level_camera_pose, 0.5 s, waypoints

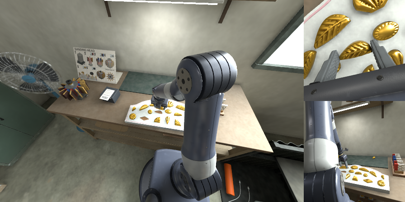R 60 625 430, 7 98 20, 95 -1 -32, 59. Base. Camera 707, 0 79 61, 100 0 0
R515656357507598520595499468059 B500500500

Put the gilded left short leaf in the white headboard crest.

R513662354507598520595499470057
